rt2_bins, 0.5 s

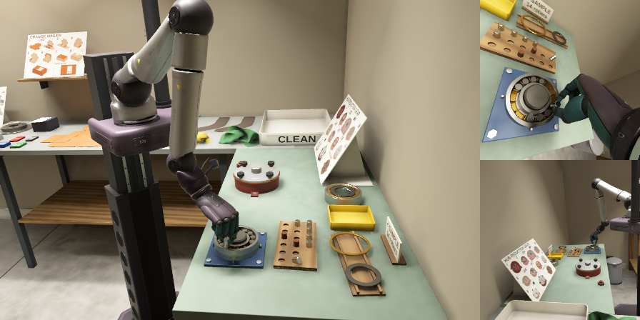R 436 45 918, 0 0 -100, 95 32 0, 3, tips 15 34 124, 16 59 125, 6 45 63, -10 42 56, -22 41 51. Base. Camera 1113 -409 1461, -74 56 -37, 62 78 -6

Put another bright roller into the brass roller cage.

0 127 128 120 128 128 128 255 128 128 128 128 128 128 128 128 128 128 128 128 128 128 128 128 128 128
